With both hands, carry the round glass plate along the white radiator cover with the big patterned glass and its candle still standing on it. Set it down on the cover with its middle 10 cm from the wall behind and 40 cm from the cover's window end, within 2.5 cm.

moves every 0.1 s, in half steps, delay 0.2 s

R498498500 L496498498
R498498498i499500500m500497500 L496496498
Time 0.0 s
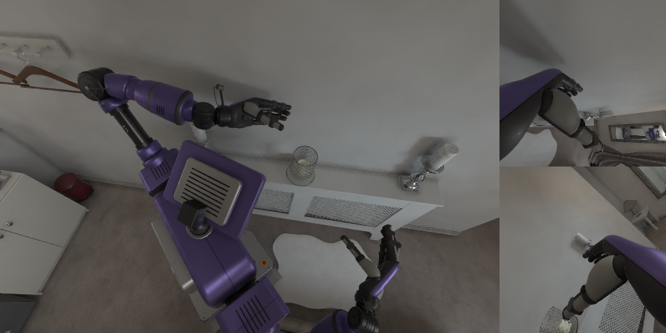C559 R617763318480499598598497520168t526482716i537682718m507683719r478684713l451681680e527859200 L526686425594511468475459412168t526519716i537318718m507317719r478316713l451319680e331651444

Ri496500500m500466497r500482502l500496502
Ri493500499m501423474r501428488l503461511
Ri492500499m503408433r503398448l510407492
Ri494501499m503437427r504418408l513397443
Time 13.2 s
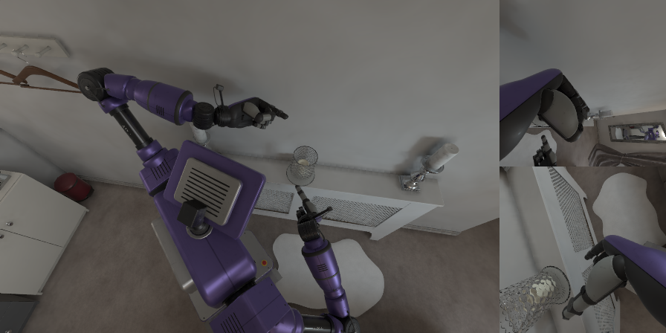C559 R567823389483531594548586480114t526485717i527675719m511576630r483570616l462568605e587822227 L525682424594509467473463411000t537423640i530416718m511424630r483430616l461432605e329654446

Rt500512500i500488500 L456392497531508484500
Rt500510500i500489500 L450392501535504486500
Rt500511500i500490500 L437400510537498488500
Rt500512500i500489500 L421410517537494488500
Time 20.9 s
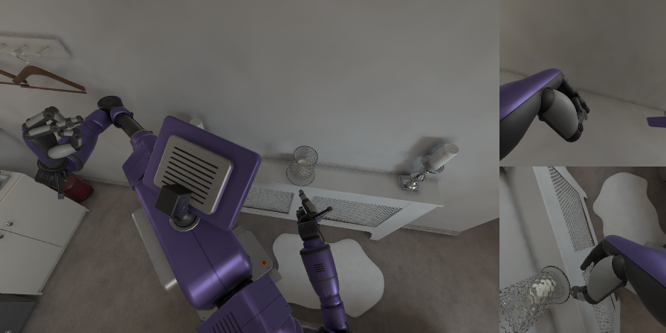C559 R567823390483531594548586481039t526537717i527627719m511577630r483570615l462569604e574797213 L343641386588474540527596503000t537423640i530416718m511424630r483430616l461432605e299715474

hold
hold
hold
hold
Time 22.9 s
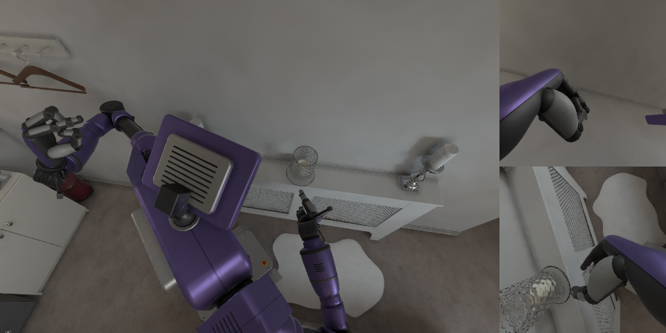C559 R567823390483531594548585480039t526537717i527627719m511577630r483570615l462569604e574796213 L343641387588475540526597503000t537423640i530416718m511424630r483430616l461432605e298726472

Le521476523
Le521480523
L494500496e521482523
L494500494500502498500e521486523
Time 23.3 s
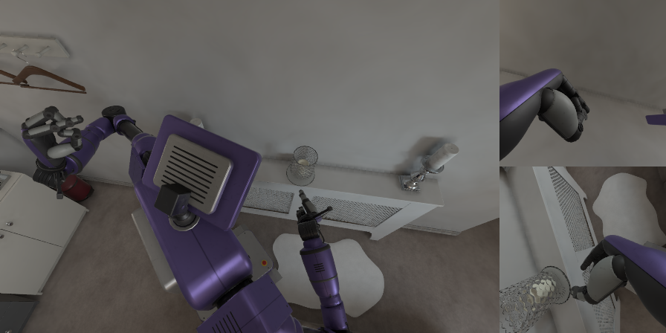C559 R567823390483531594548585480039t526537717i527627719m511577630r483570615l462569604e574796213 L343641387588475540526597503000t537423640i530416718m511424630r483430616l461432605e297733470

Le521496521
Le521502519
hold
hold
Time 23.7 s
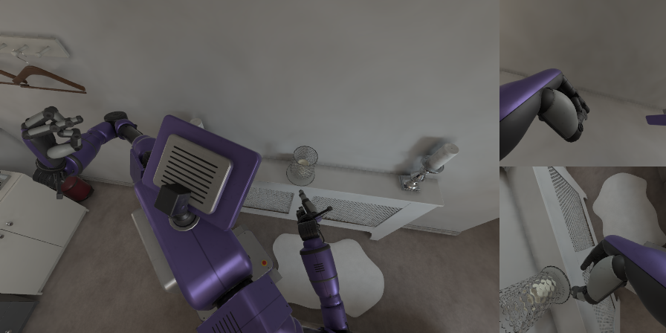C559 R567822390483531594548585480039t526537717i527627719m511577630r483570615l462569604e574796213 L343641386588475540526597503000t537423640i530416718m511424630r483430616l461432605e297740467

Le518476527
hold
hold
hold
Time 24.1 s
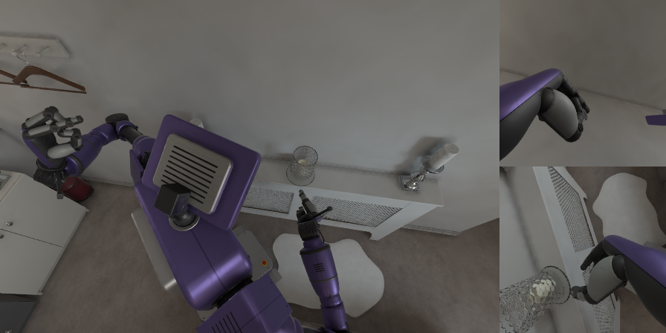C559 R567823390483531594548585480039t526537717i527627719m511577630r483570615l462569604e574797213 L343641386588475540526596503000t537423640i530416718m511424630r483430616l461432605e297741467

hold
Re481522513
Re461542516 L496498496
Re451548517
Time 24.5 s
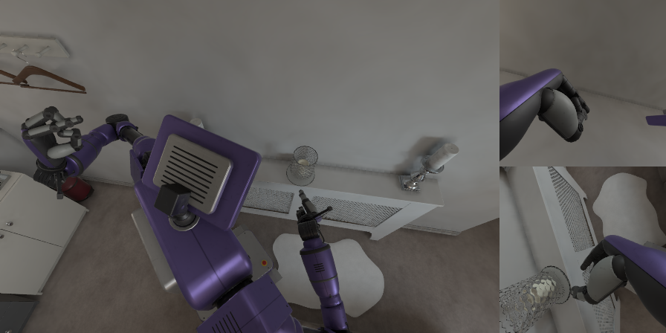C559 R567822390483531594548585480039t526537717i527627719m511577630r483570615l462569604e572798213 L343641386588475540526596503000t537423640i530416718m511424630r483430616l461432605e297741467

Re449550519
Re444550522
Re442550524
Re440548526
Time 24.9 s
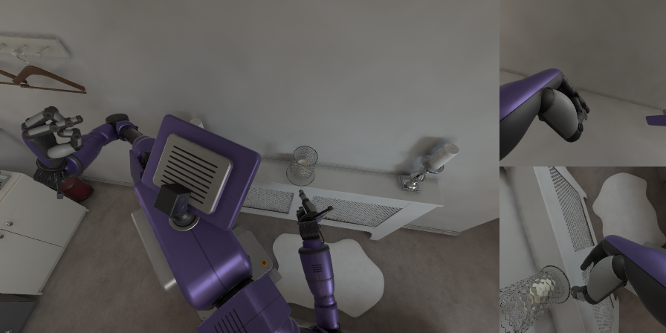C559 R567823389482531593548586480039t526537717i527627719m511577630r483570615l462569604e562808215 L343641386588475540526596503000t537423640i530416718m511424630r483430616l461432605e297741467

Re438548530
Re436546532
Re436542536
Re435540538
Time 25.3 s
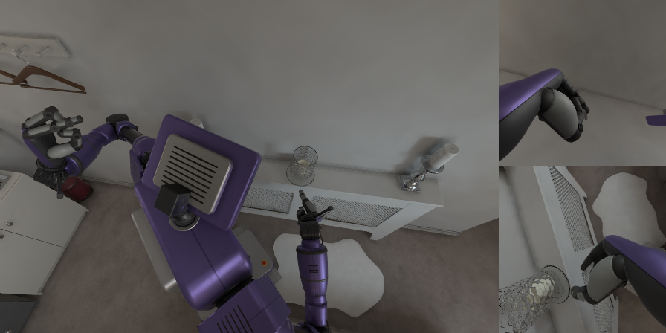C559 R567823389482531593548586481039t526537717i527627719m511577630r483570615l462569604e549817219 L343641386588475540526596503000t537423640i530416718m511424630r483430616l461432605e297741467

Re435538540
Re433536544
Re433534546
Re433530548
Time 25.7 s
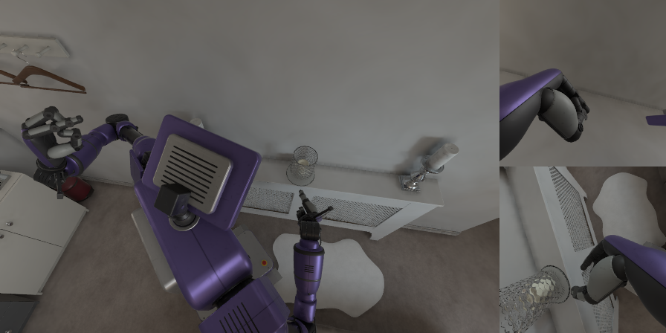C559 R567823389482531593548586481039t526537717i527627719m511577630r483570615l462569604e534825224 L343641386588475540526596503000t537423640i530416718m511424630r483430616l461432605e297741467

Re433526552
Re432524554
Re434520556
Re449514549
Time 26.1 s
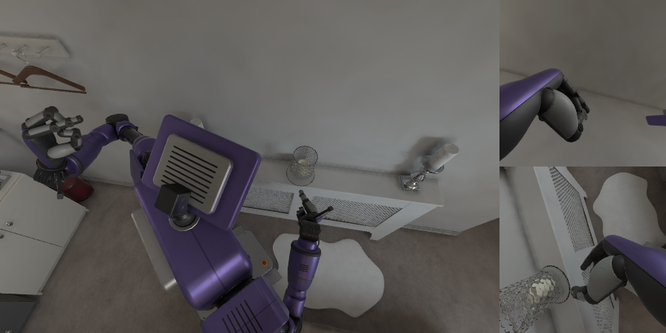C559 R567822389482531593548586481039t526537717i527627719m511577630r483570615l462569604e519831232 L343641386588475540526596503000t537423640i530416718m511424630r483430616l461432605e297741467

hold
hold
hold
hold
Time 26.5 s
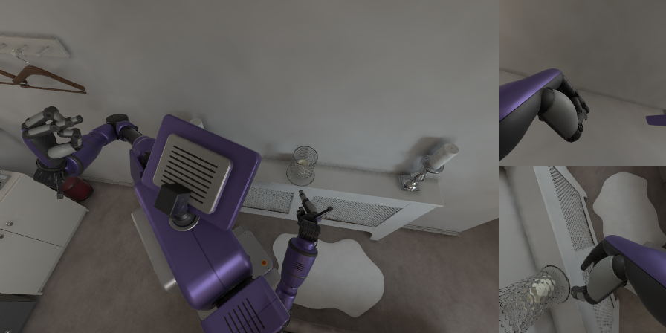C559 R567823390483531593548586481039t526537717i527627719m511577630r483570615l462569604e512833236 L343641387588475540526596503000t537423640i530416718m511424630r483430616l461432605e297741467

hold
R498498498 L491514481506506498500e533434550
L488530465512510497500e545384575
L485540447518512495500e542356569
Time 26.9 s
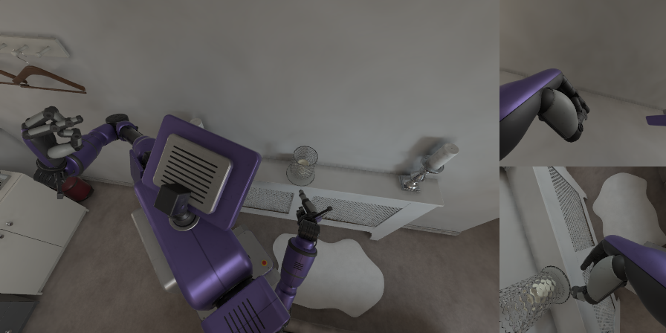C559 R567823390483531594548585480039t526537717i527627719m511577630r483570615l462569604e511833237 L343641386588474539527596503000t537423640i530416718m511424630r483430616l461432605e299738470

L484544431522512497500e529366546
L482542413526514500500
L482538407530516502500
L488532405532518504500
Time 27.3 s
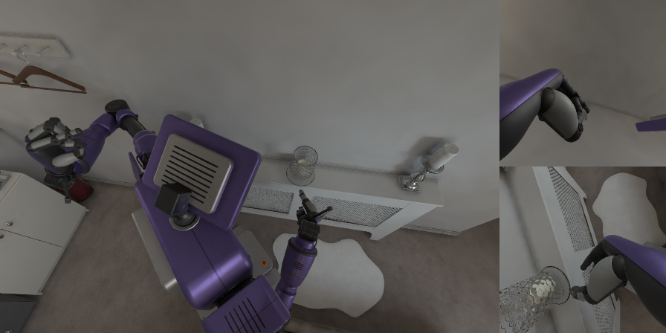C559 R567823390483531594548586480039t526537717i527627719m511577630r483570615l462569604e511833236 L341649374590464526533593516000t537423640i530416718m511424630r483430616l461432605e303725477

L496520406536520506500
L504504406538520506500
L510488412538520508500
L515470421539518511500e558262540
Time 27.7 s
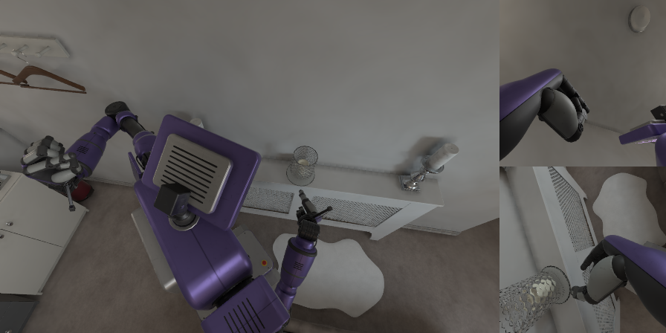C559 R567823390483531594548585480039t526537717i527627719m511577630r483570615l462569604e511833237 L339654354592461508534588534000t537423640i530416718m511424630r483430616l461432605e303724477

L517454423539516513500e574204533
L525434421539512517500e587198516
L531412424537508520500e596256504
L530400436533508524500e604324505
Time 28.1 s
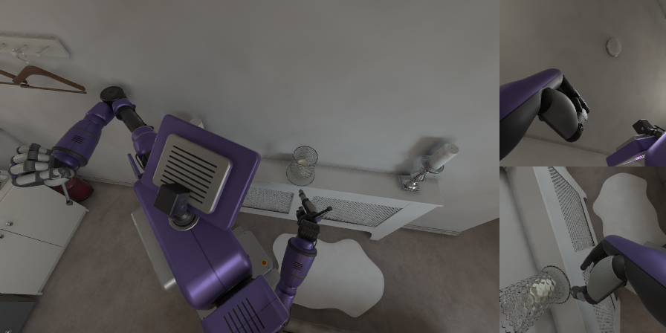C559 R567822390483531594548585480039t526537717i527627719m511577630r483570615l462569604e511833236 L342647339594468489533578552000t537423640i530416718m511424630r483430616l461432605e311684481

L527398448529508524500e610354503
L529396450524510526500e614372499
L536392444520512529500e617386495
L542390447514514531500
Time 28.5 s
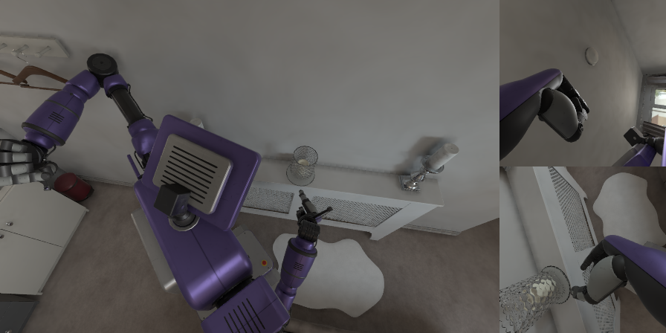C559 R566823390483531594548585480039t526537717i527627719m511577630r483570615l462569604e511833236 L350628327598490481520569570000t537423640i530416718m511424630r483430616l461432605e326648474

L541392453510514531500
L541392459504514532500
L545392457498514532500
L551394455494514532500
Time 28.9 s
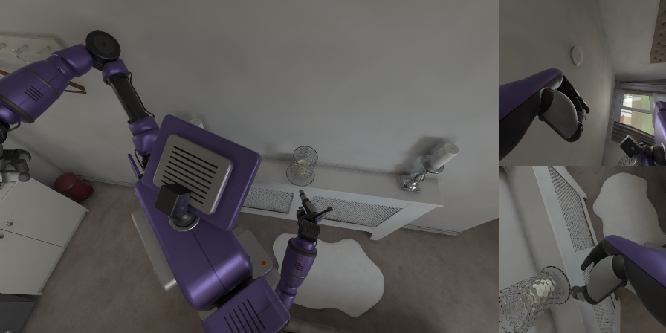C559 R567823390483531594548585480039t526537717i527627719m511577630r483570615l462569604e511833236 L358608315595519475508563577000t537423640i530416718m511424630r483430616l461432605e345623463

L553396457490514533500e596466496
L557396462486512533500
L558398464482510531500
L564402466480508529500
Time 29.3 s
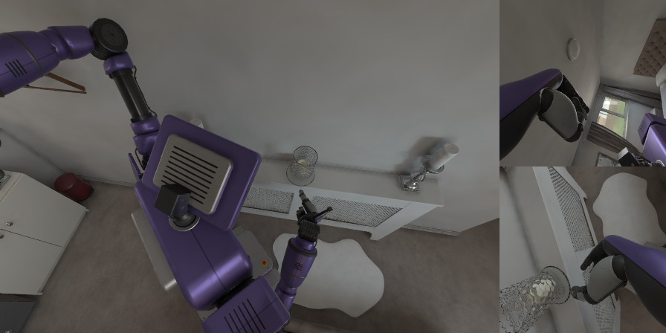C559 R567823389483531594548585480039t526537717i527627719m511577630r483570615l462569604e511833236 L368588306584544467496566575000t537423640i530416718m511424630r483430616l461432605e360610453

L570406468480508529500
L578410475478506529500
L587416484478504529500e579502513
L595426488476502527500
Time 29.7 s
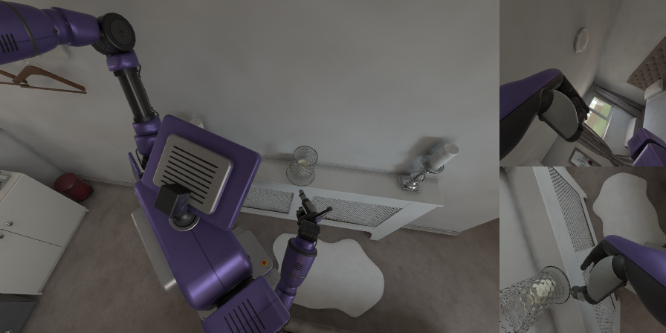C559 R567823389483531594548585480039t526537717i527627719m511577630r483570615l462569604e511833236 L381569298569559457482571568000t537423640i530416718m511424630r483430616l461432605e374602445

L601436494476502525500
L606448501478500525500
L612456507478500525500
L614464509480500523500
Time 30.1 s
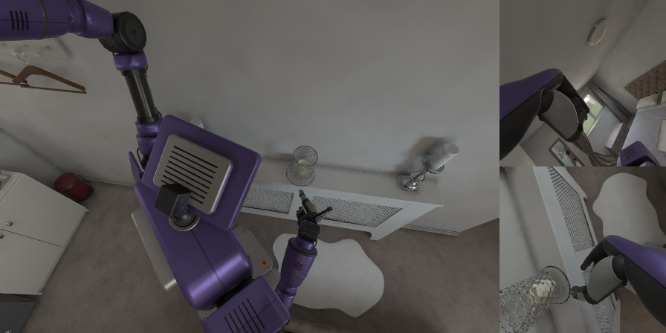C559 R567823389483531594548585480039t526537717i527627719m511577630r483570615l462569604e511833236 L401555296554566448467574559000t537423640i530416718m511424630r483430616l461432605e386600442

L613472513483498521500
L613476515483498521500e580530537
L611478515485500521500e580532535
L613482517487500521500
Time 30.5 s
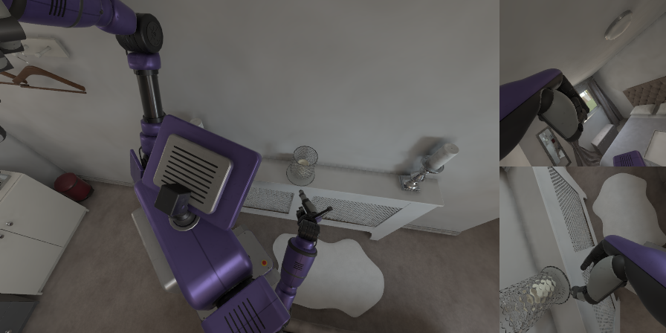C559 R567823389483531594548585480039t526537717i527627719m511577630r483570615l462569604e511833237 L424548298542568440453573550000t537423640i530416718m511424630r483430616l461432605e401603444

L613482515487502519500
L613484515487504519500
L611484515485506517500
L611488515485508517500
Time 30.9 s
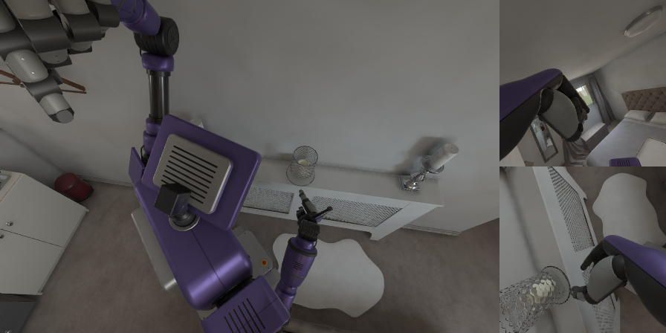C559 R567823389483531594548585480039t526537717i527627719m511577630r483570615l462569604e511833236 L448544301529568433442568545000t537423640i530416718m511424630r483430616l461432605e416606445

L613490515485510515500
L615494513483514513500e599560516
L616498509481516513500e601566517
L616504505477522511500e621582512
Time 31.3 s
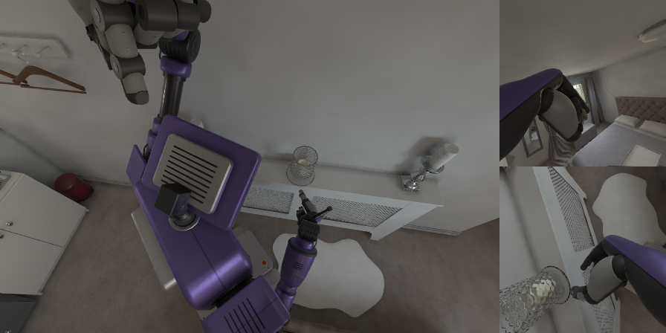C559 R567823389483531594548585480039t526537717i527627719m511577630r483570615l462569604e511833237 L472541305515564425437565543000t537423640i530416718m511424630r483430616l461432605e434614445

L614512501475526508500e638600501
L582516497482520507500
L536508496490508503500
hold
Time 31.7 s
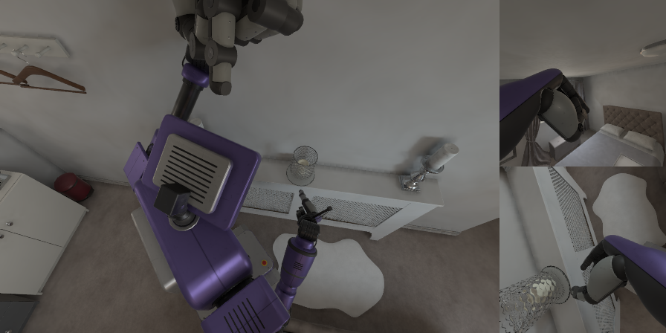C559 R567823389483531594548585480039t526537717i527627719m511577630r483570615l462569604e511834237 L496542306496554416440566545000t537423640i530416718m511424630r483430616l461432605e457627443

hold
L486496497
hold
L516504493498500504500
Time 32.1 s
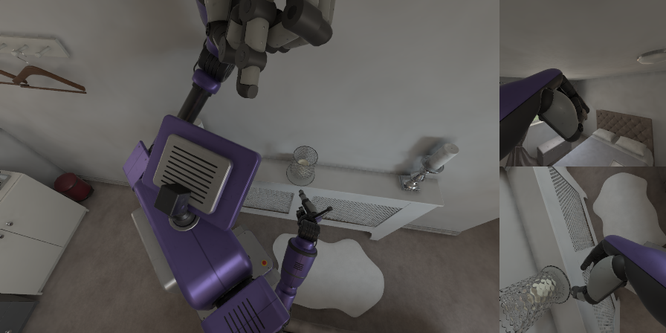C559 R566822389483531594548585480039t526537717i527627719m511577630r483570615l462569604e511833237 L496542305494551414440567544000t537423640i530416718m511424630r483430616l461432605e457628443

L544518475493506512500
L575534457489508519500
L604546447484510527500
L608550449482508531500
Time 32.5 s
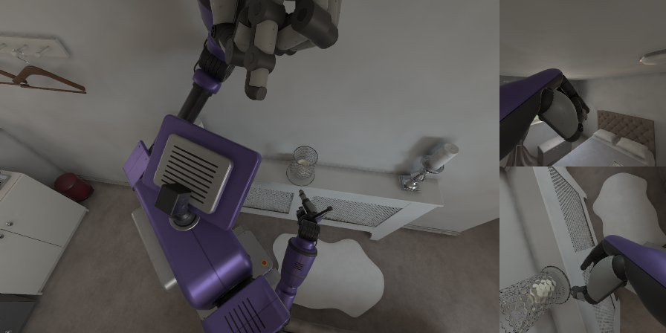C559 R566822390483531594548585480039t526537717i527627719m511577630r483570615l462569604e511833237 L503545303490548413437565543000t537423640i530416718m511424630r483430616l461432605e464632440

L599548458480506535500
L591548464480500535500e546560499
L591552464482496535500e527544510
L592558466484492535500e515532517
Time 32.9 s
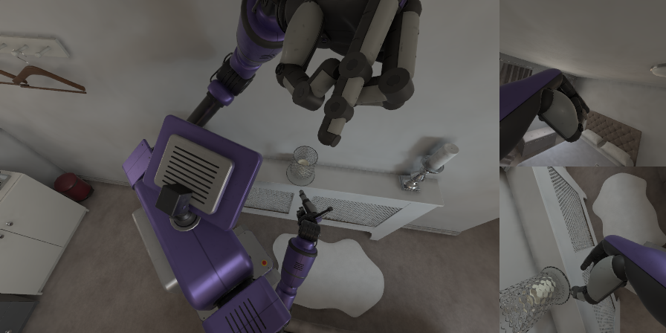C559 R567823390483531594548586480039t526537717i527627719m511577630r483570615l462569604e511833237 L525554293475533409426554540000t537423640i530416718m511424630r483430616l461432605e477644435

L592562468486490535500e513530515
L588568470486490535500e517536511
L580576469486490537500
L572584465486492537500
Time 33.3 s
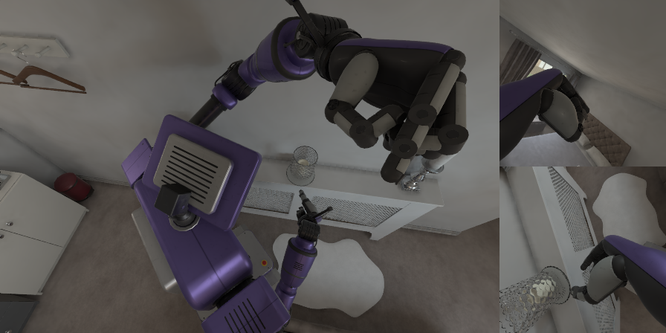C559 R567823390483531594548585480039t526537717i527627719m511577630r483570615l462569604e511833236 L545565286471515405413537532000t537423640i530416718m511424630r483430616l461432605e480648436

L559592460484496535500e521544509
L549600459484498533500e521548511
L539606460482498533500e525560512
L530612464480500531500e535584510
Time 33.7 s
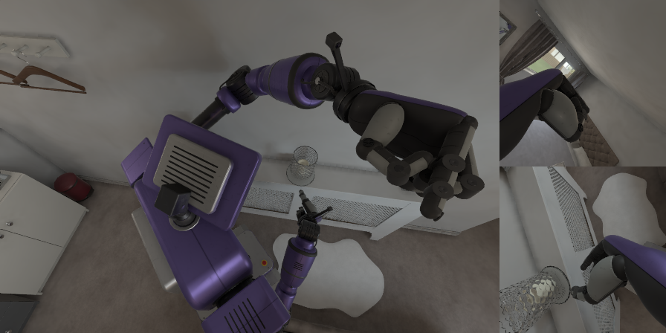C559 R567823389483531594548585480039t526537717i527627719m511577630r483570615l462569604e511833236 L561583279471495404405517528000t537423640i530416718m511424630r483430616l461432605e483655438

L522618469476504529500e546614509
L515614479476506527500e552640505
L507604488477506521500
L500592498479506517500
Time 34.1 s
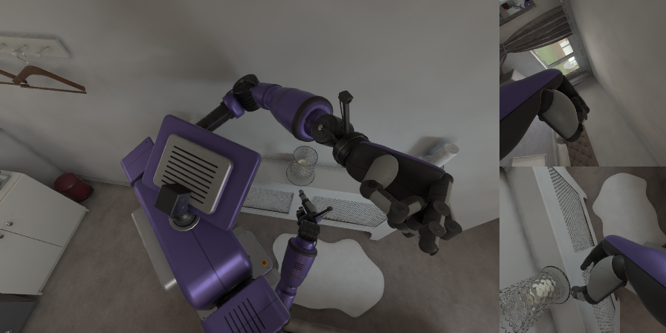C559 R567823389483531594548585480039t526537717i527627719m511577630r483570615l462569604e511833237 L567605272473471408404500528000t537423640i530416718m511424630r483430616l461432605e491674439

L496586502479506515500
L494580506479506513500
L493576508479506511500
L491574511479504511500
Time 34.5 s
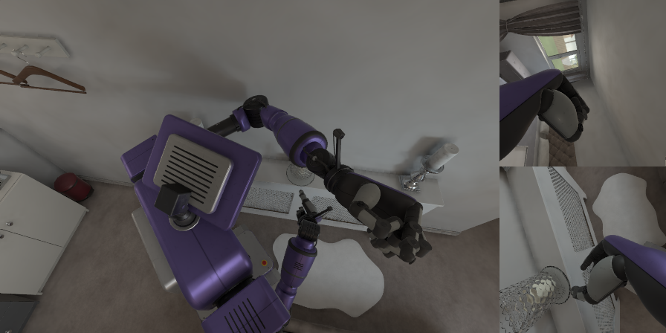C559 R567823389483531594548585480039t526537717i527627719m511577630r483570615l462569604e511833237 L568624273476452416405493531000t537423640i530416718m511424630r483430616l461432605e497703439

L489576513479504511500
L485576513477502511500
L485578513475502512500e472686460
L483582517473502514500e461680457
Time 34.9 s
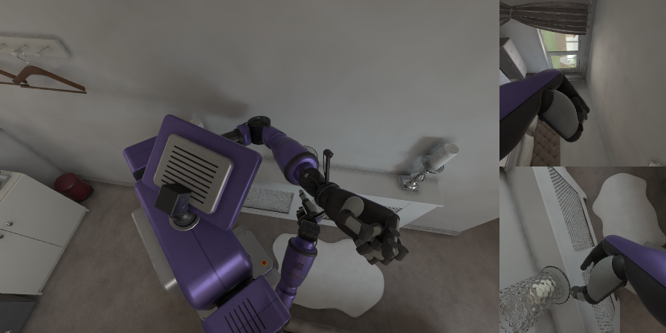C559 R567823389483531594548585480039t526537717i527627719m511577630r483570615l462569604e511833237 L568640277480438425406490534000t537423640i530416718m511424630r483430616l461432605e496734436

L481586521473502514500e449684453
L478584529471502516500e435690448
L474580536469502516500e423684447
L468564556467504516500e413670456
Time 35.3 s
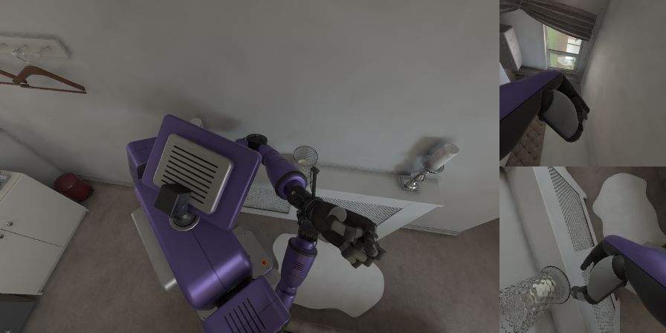C559 R567823389483531594548585480039t526537717i527627719m511577630r483570615l462569604e511833237 L565658283489422438408485535000t537423640i530416718m511424630r483430616l461432605e488762432

L463550574465504514500e409644476
L462538586465504512500e407624484
L460530590465502508500e400628472
L458530590466496506500e396626461
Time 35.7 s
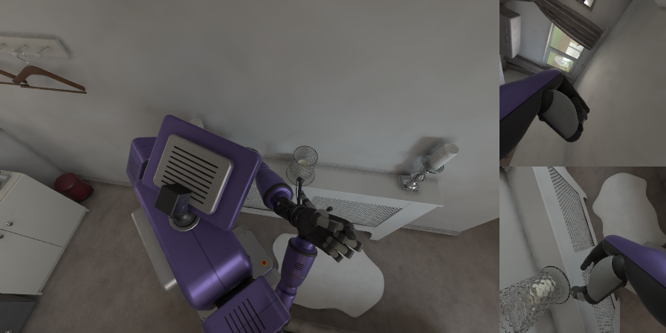C559 R567822389483531594548586480039t526537717i527627719m511577630r483570615l462569604e511833237 L561673299501409458410481539000t537423640i530416718m511424630r483430616l461432605e473785432

L460538590468490504500e398612463
L470538594472482504500
L480536597478476505500
L488534597484470503500
